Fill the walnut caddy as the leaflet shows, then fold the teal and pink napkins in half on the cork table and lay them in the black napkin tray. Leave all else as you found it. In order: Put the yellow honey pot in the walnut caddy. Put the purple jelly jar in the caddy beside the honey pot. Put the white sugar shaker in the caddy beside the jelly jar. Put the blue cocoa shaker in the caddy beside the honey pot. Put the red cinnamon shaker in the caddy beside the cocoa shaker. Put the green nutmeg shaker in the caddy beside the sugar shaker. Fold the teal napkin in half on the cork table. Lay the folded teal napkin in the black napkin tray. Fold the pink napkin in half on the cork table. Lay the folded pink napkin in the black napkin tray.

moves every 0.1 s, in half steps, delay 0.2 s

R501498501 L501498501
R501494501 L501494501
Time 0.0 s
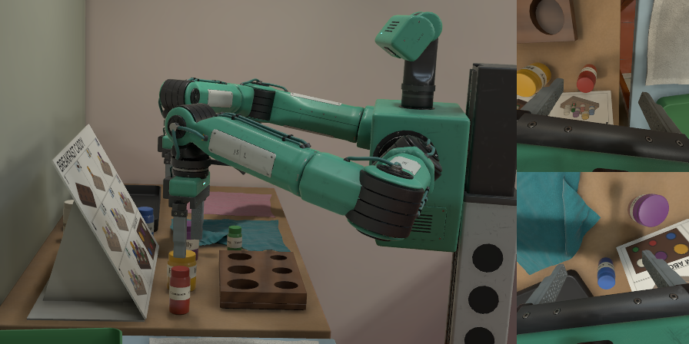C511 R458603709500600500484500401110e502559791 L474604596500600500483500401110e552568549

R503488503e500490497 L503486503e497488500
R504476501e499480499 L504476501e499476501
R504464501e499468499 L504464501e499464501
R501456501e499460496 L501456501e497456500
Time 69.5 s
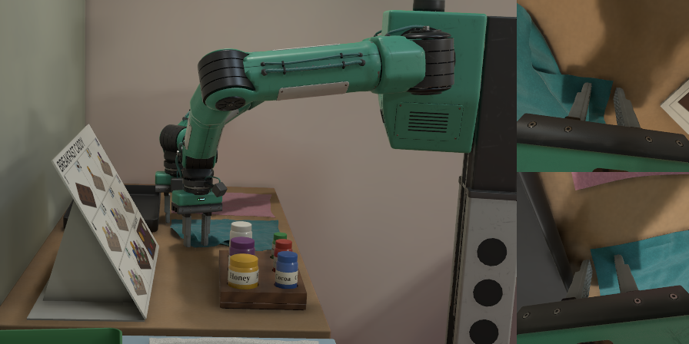C511 R452636763501600500599499511034e513545824 L470637712500600500411500455034e487532635

R501500499
hold
L499502499500500503500
hold
L501502499
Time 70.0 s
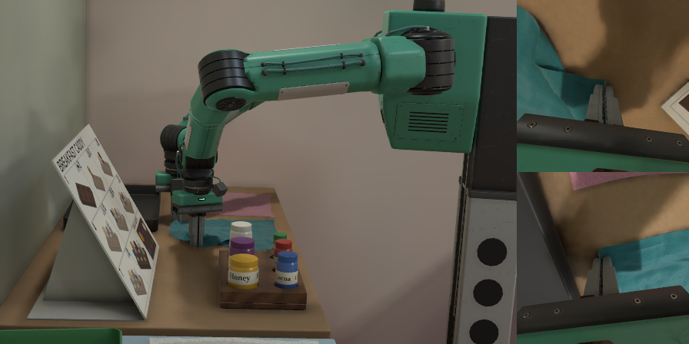C511 R452636763500600500600500510002e513546824 L470637712501600500411501454002e487532635

hold
hold
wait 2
R510488499 L500490494500504500500e499490501
R520472497 L502474490500508500500
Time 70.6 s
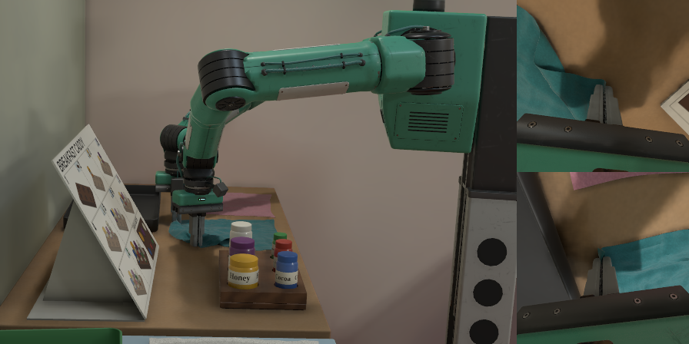C511 R452636763500600500600500510002e513546824 L470637712500600500411500454002e487532635

R535448496e504468524 L506448483500514500500
R548432495e507458530 L512430477500518500500
R557428495 L519424476500522500500
R562432498 L531428481500524500500
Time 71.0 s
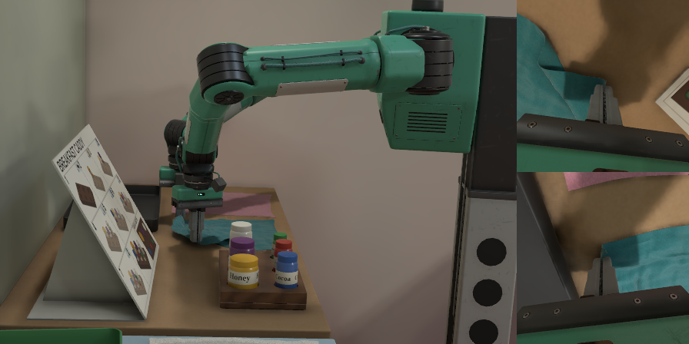C511 R457629762500600500600501510002e515539830 L470630710500600500408500461002e488525630

R568440501 L545438486500528500500
R568448504501498499500 L552448491499530501500e506462486
R557460503 L548464495499526499500
R540474503 L535480496499516499500
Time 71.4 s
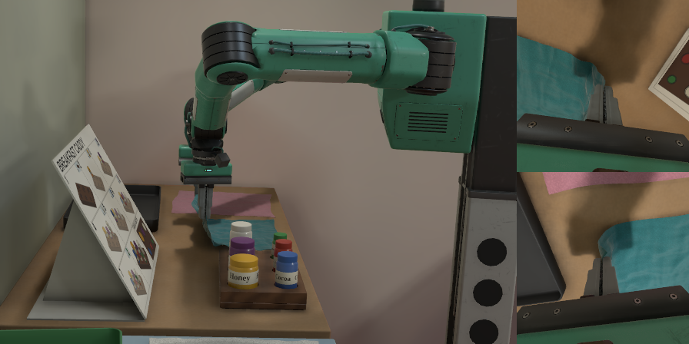C511 R471616762499600500599501510002e520532838 L478616706500600501402500479002e490515624

R521488502 L518492499500508500500
hold
hold
hold
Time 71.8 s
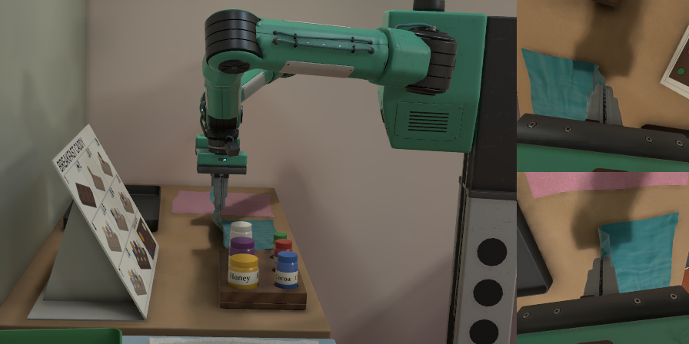C511 R478611763500600500599500511002e522531841 L484612705500600500401500490002e490513623

hold
hold
hold
hold
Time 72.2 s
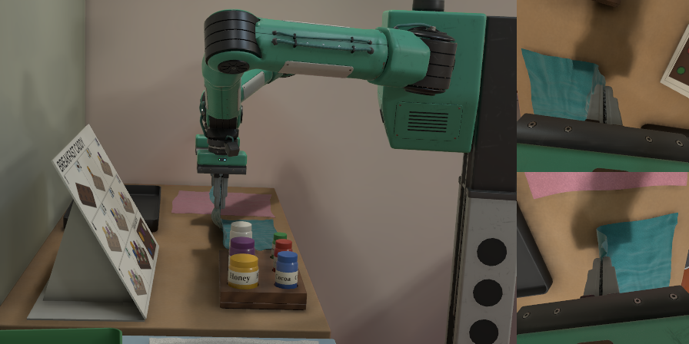C511 R478611763500600500599500511002e522531841 L483612705500600500401500490002e490513623

hold
R517502500 L518502502
R535508505 L538508505
R559514509500498500500e520506523 L562514509500498500500
R576520512e525506529 L580520514
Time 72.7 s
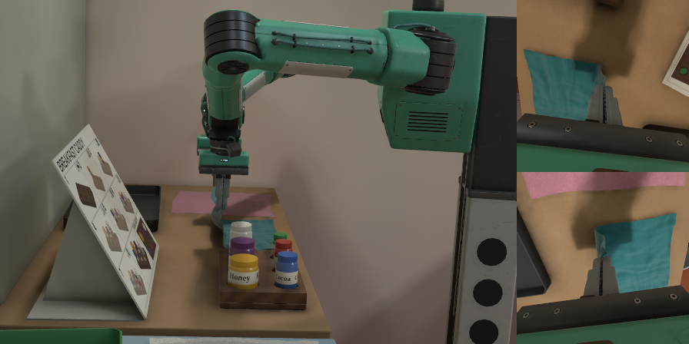C511 R481612763500600500599500511002e523531842 L487613706500600500401500490002e490514624

R586526514500496500500e528510529 L589526514500496500500
R585530512 L586528514
R575536511 L578536511e490530535
R565542509 L571542509
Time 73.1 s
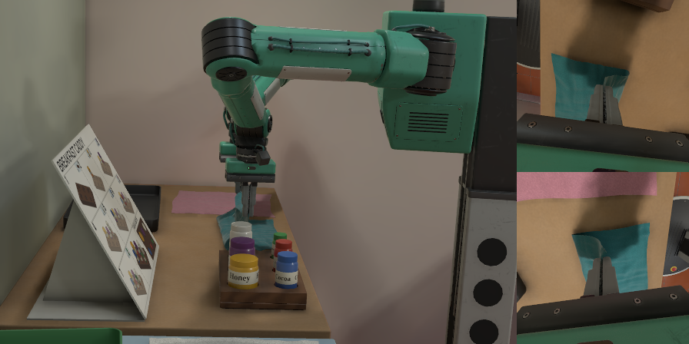C511 R497618766500600500599500513002e529533849 L504618709500600500401500487002e488519628

R558548508500498500500 L561548508
R549548505 L551550506500498500500
R540542503 L540544503
R527532502500500500528 L528534503500500500528
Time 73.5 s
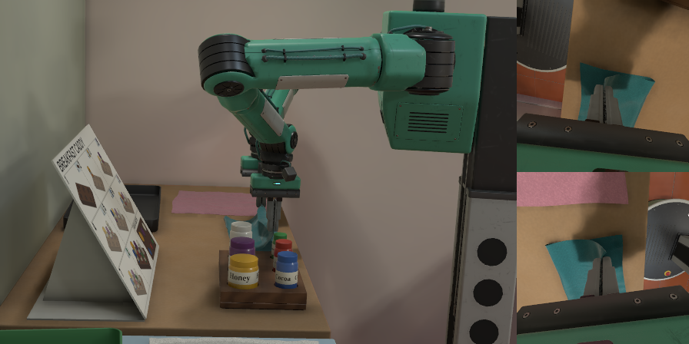C511 R508626768500600500599500514002e532538851 L516627711500600500401500487002e487525634

R514518500 L516518502
L506506500
hold
hold
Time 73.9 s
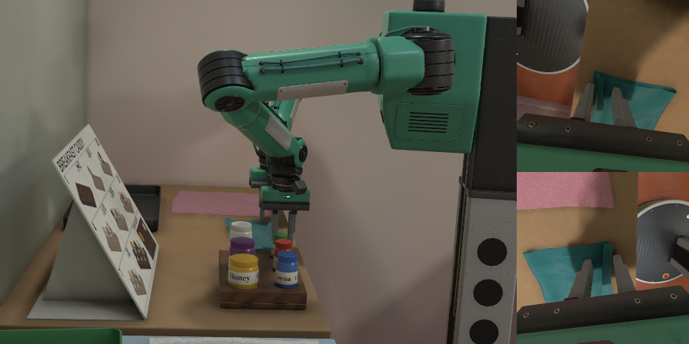C511 R513632768500600500599500514030e534542852 L521633711500600500401500486030e487533638

hold
R503498500 L504498499
R513498502 L514498500
R524494502 L523494500
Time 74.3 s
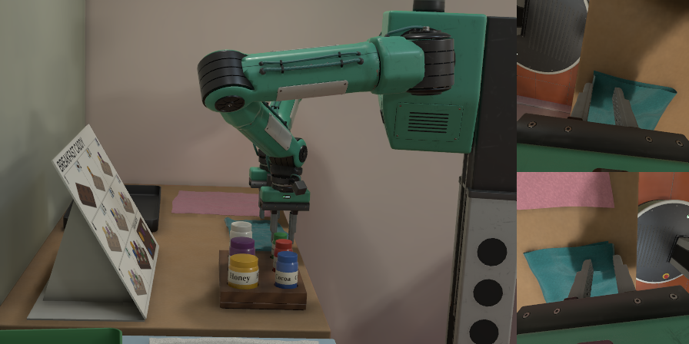C511 R513632768500600500599500514030e534542852 L521633711500600500401500486030e487533638

R524474502 L521476502
R511456500500500500510 L511456500500500500510
R480450494e487468498 L482450498e500454486
R452456488 L452456494e500450475
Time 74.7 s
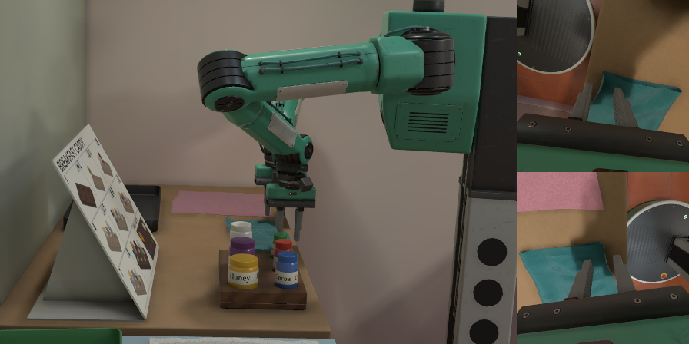C511 R517627769500600500599500514040e536540854 L524629712500600500401500486036e487531638

R425476484 L424476491e505462470
R412496482 L411496489e505474468
R411506481 L410506491
R420506484 L418506491
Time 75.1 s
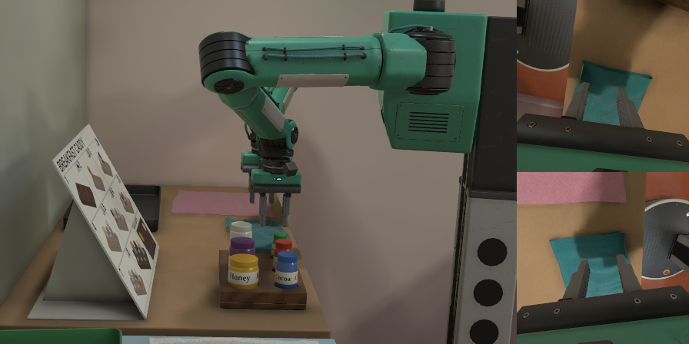C511 R502622766500600500599500514040e530536849 L510623710500600500401500486040e487523633

R439502487 L438502494
R465502493 L462502495
R484500496 L484500498
hold
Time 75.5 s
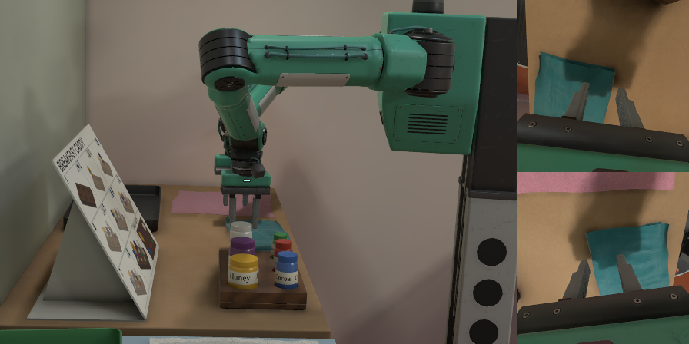C511 R489624763500600500599500514040e525537844 L496625709500600500401500486040e488522629

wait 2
L501500499
hold
L501500499
hold
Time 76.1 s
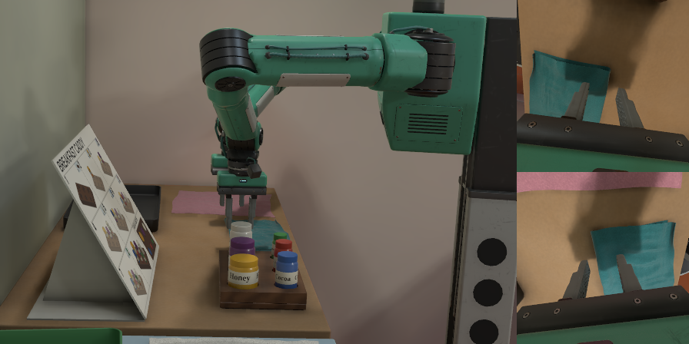C511 R488624763500600500599500514040e524537843 L495625709500600500401500486040e488522629

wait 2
R500508503 L504510499
R500522506e499506496 L504522499
R501534507500498500500 L504536499500498500500
R503540506 L506542500
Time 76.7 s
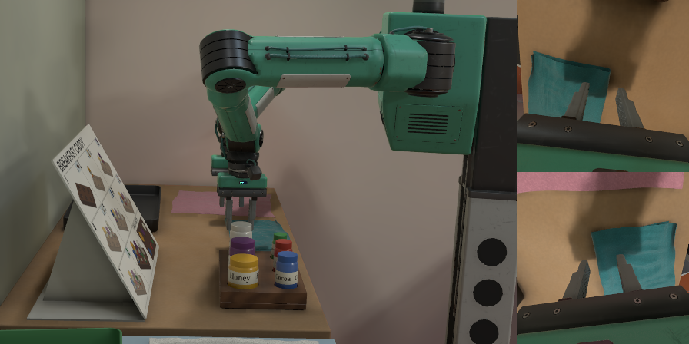C511 R488626764500600500599500514040e524538843 L496627709500600500401500486040e488524630

R503538506 L504538501e498524513
R501528501 L503528500
R503522500 L501520499
R503518500 L501518499
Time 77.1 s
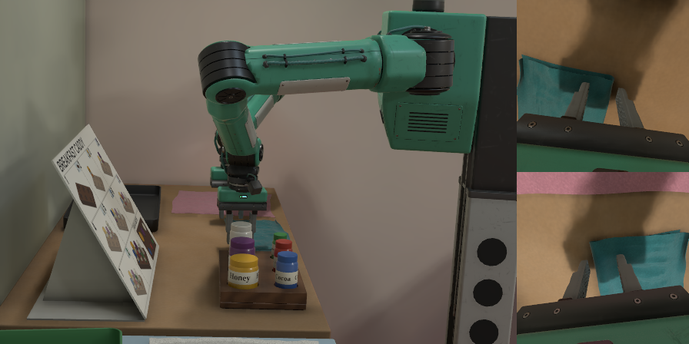C511 R488634765500600500599500515040e525541842 L496635709500600500401500485040e488529632

R501510499
L503504500
hold
R501500499500500500460 L503504500501500501460
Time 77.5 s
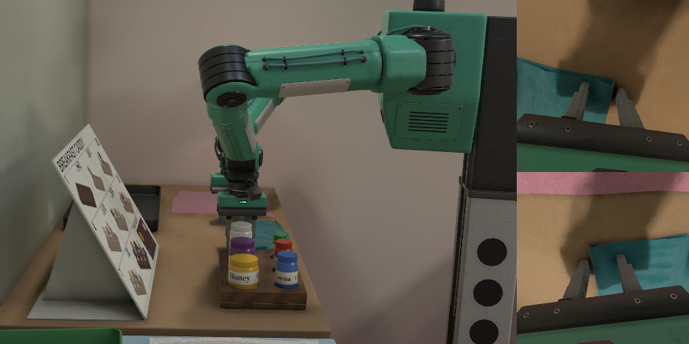C511 R488636765500600500599500515040e525543842 L496637709500600500401500486040e488530632

hold
hold
hold
hold
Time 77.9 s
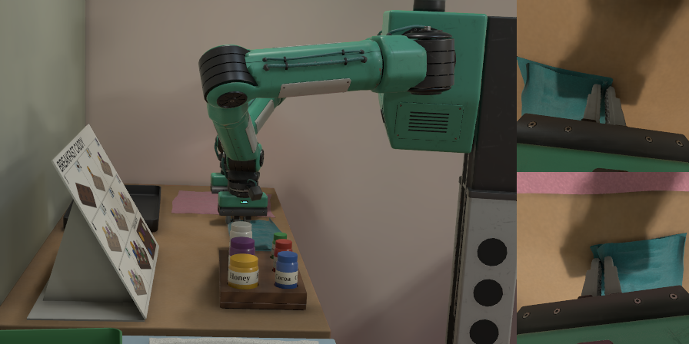C511 R488636765500600500599500515002e525543842 L496637710500600500401500486002e488530632

hold
R506488500 L506492497
R510472502 L510476499
R520448503 L518452502
R527430505 L528432503e499458496
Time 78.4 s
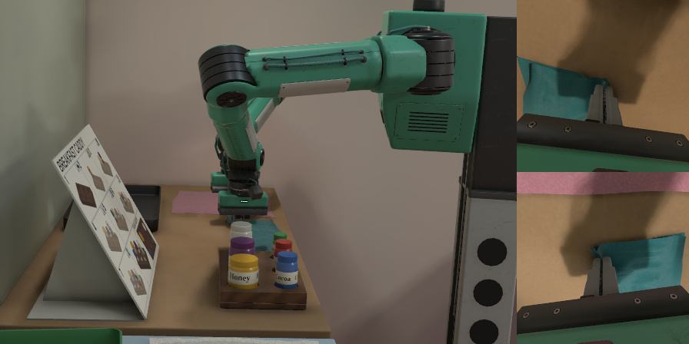C511 R489634765500600500599500515002e525542843 L497635709500600500401500486002e488529632

R531422503 L534422503e499450496
R531422503 L531420503
R531416503e511452520 L531416503
R531412503 L532414505
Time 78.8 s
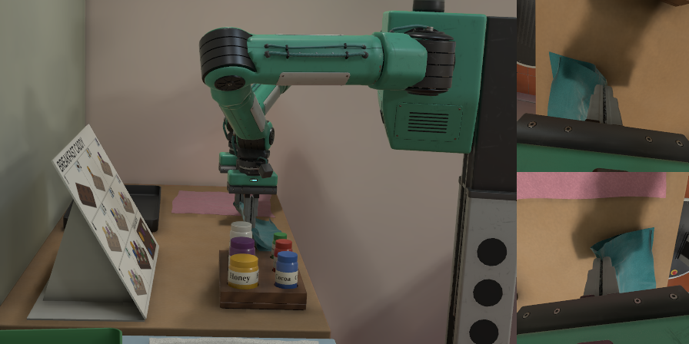C511 R495619766499600500599501515002e528534848 L503620710499600500401499486002e488519630

R531412503 L532412505
R531416503 L531416503e507446499
R524436502 L524436502
R516460502 L516460502
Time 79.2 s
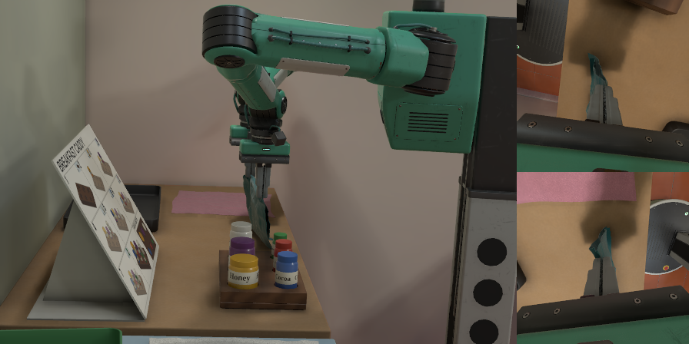C511 R501600767499600500599501515002e532524852 L509602711499600500401500485002e489508629

R507480499 L508482500
hold
L501500499
hold
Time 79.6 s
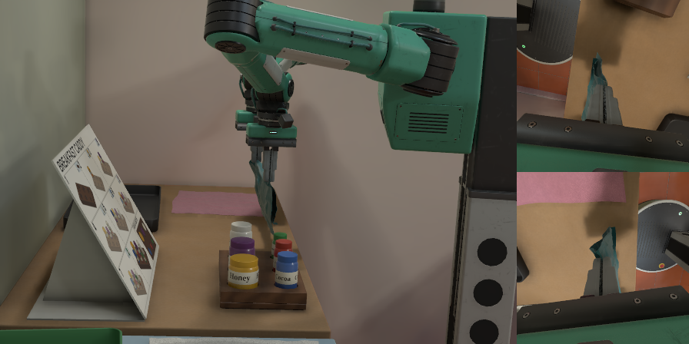C511 R503595767500600500599500515002e533522853 L511597712500600500401500486002e490505629

hold
hold
R501500499
hold
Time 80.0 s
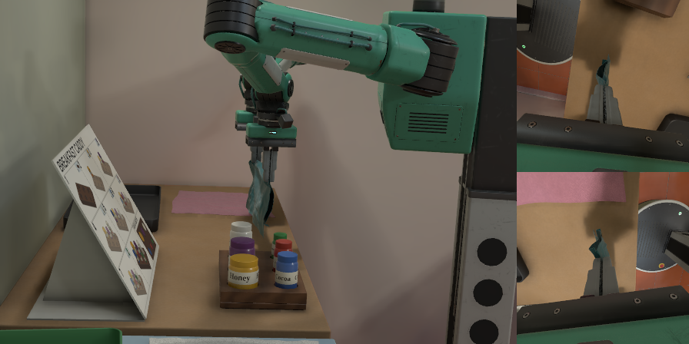C511 R503595767500600500599500515002e533522853 L511597712500600500401500486002e490505629

hold
hold
hold
hold
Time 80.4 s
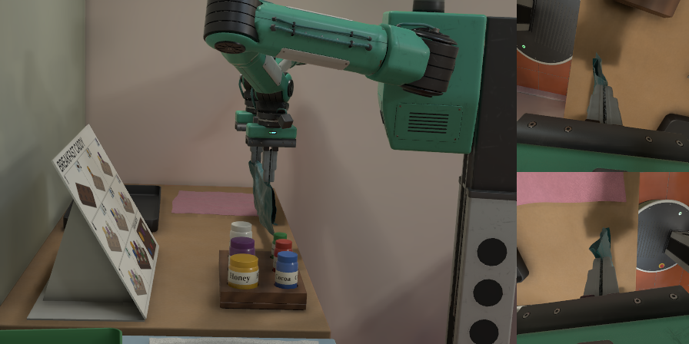C511 R503595767500600500599500515002e533522853 L511597712500600500401500486002e490505629

B501500500
B508501500
B519504501
B532506501
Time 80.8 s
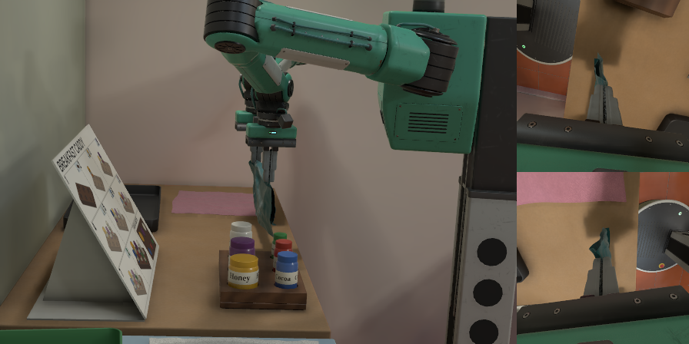C511 R502595767500600500599500515002e533522853 L511597712500600500401500486002e489505629

B541508502
B547508502
B549509502
B548509502
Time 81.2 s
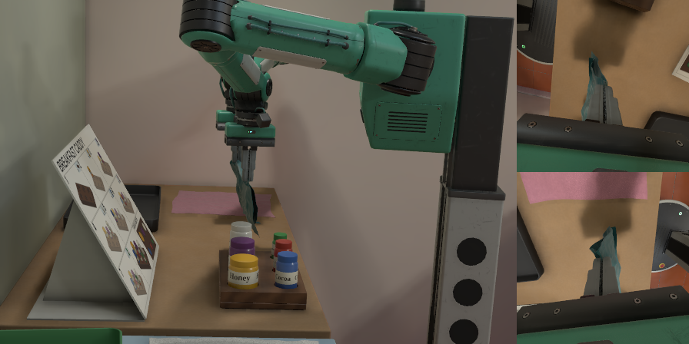C511 R484596766500600500599500515002e514522852 L493597710500600500401500485002e472505627

B542508502
B532506501
B520503501
hold
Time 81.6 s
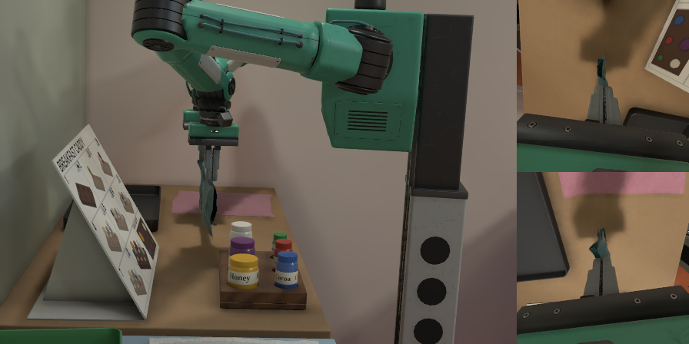C511 R466596763500600500599500516002e496522850 L475597708500600500401500485002e455505625

hold
hold
hold
hold
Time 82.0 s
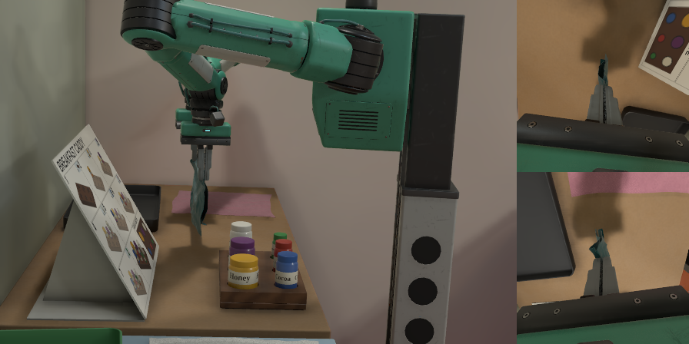C511 R465595764500600500599500516002e494522850 L474596708500600500401500485002e453504625

hold
hold
hold
hold
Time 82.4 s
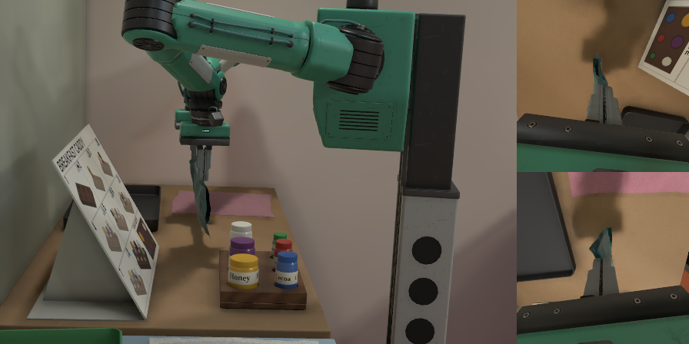C511 R464596764500600500599500516002e494522850 L473597708500600500401500484002e453505625

hold
hold
hold
hold
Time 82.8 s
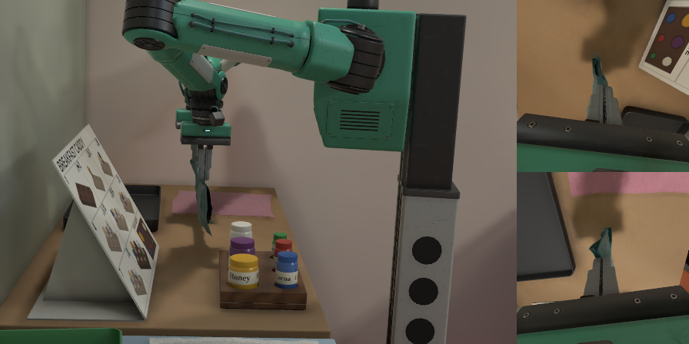C511 R464595764500600500599500516002e494522850 L473597708500600500401500484002e453505625

hold
hold
hold
hold
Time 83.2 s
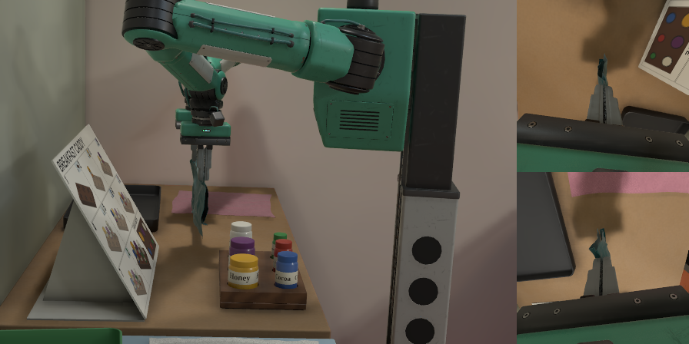C511 R464595764500600500599500516002e494522850 L473597708500600500401500484002e453505625

hold
hold
hold
hold
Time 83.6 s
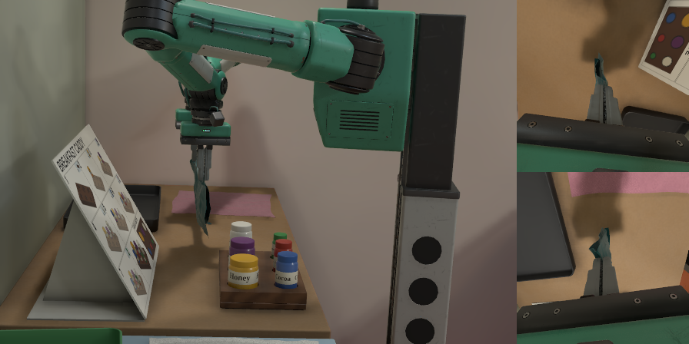C511 R464595764500600500599500516002e494522850 L473597708500600500401500484002e453505625

R494494508 L494496508
R483490520 L483490520
R467486541500502500500 L464484538
R454482556 L449480553500502500500
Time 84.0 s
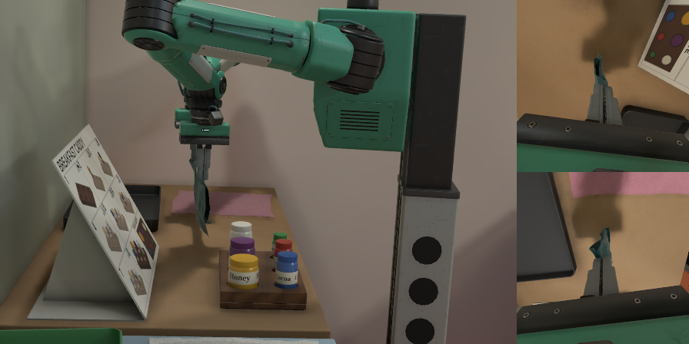C511 R463595765500600500599500516002e494522850 L472596709500600500401500485002e453505625

R446478567500502500500 L440478564500504500500
R443476570500504500500 L436478569
R443478570501504501500 L436480569500504500500e491502559
R443484570501504501500 L436484569e492502561
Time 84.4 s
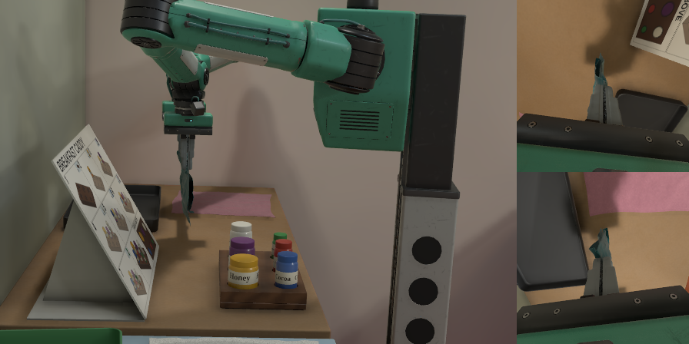C511 R451591779500600500599500514002e501520856 L459592723500600500401500486002e451504636

R443492570501504501500 L436490569501504501500e494510562
R441498569500504500500 L434498567e495516564
R444506566 L436506566501502501500
R450514560501502501500e493504496 L443512559501502501500
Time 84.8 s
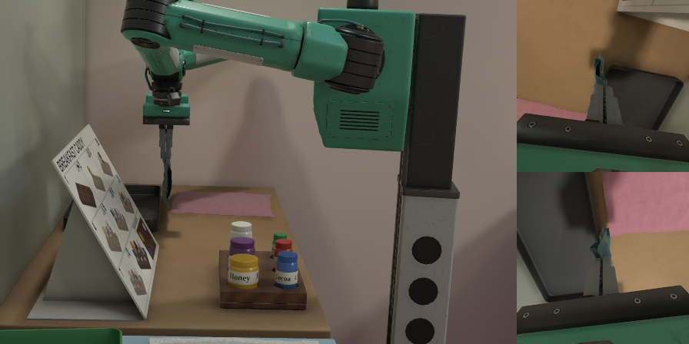C511 R438589794500600500599500511002e505519858 L445590738501600500401501489002e449506649

R463516545e490504493 L460516542
R477512525e492502494 L476514524
R490518510 L489522508
R494526500 L494530500
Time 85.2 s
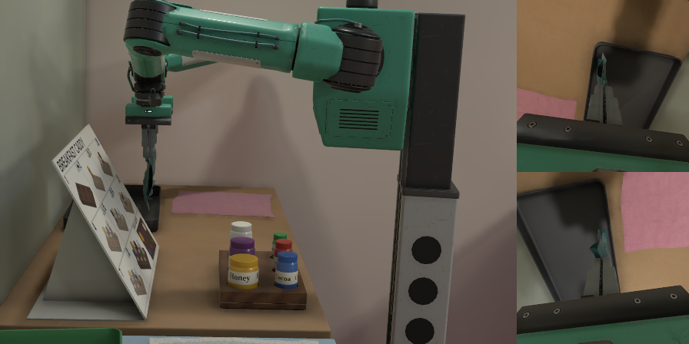C511 R430592804500600500599500510002e504520858 L435593748501600500401501490002e449510659

R492544497 L490546496
R479554496 L479554496
R466554494 L465554493
R455546494 L455548491
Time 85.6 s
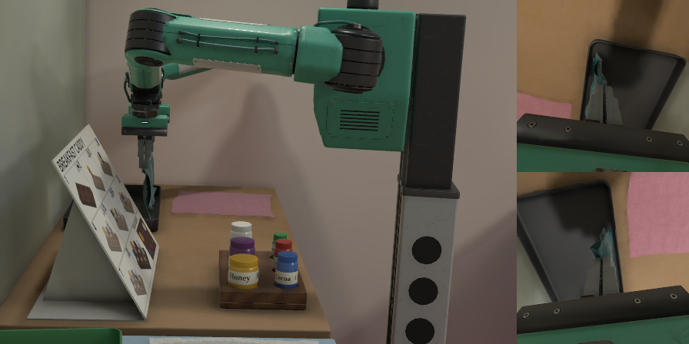C511 R427601805500600500599500510002e501524856 L432602749500600500401500490002e449517661

R451540492 L449542491
R451540492 L451540492e503532523
R449540494 L451540492
R449542494e458526454 L451540492
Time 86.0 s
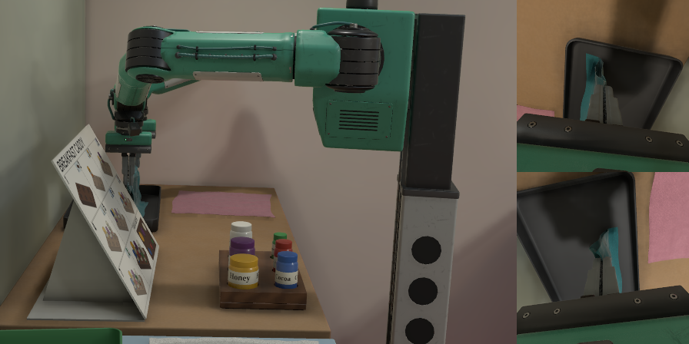C511 R416611803500600500599500510002e493529849 L422613747501600500401501490002e449524663

R451542492e458526451 L449544491
R453544492e458528449 L452546491
R455546494 L455548491
R459546495 L459546493
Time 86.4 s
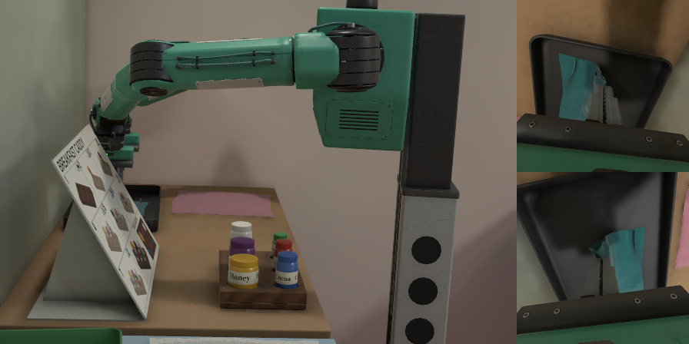C511 R405621802500600500599500510002e485535840 L411622746501600500401501490002e450532668

R468538495 L468538495
R477528494 L477528494499500501500
R489512497 L490514496
R499502499
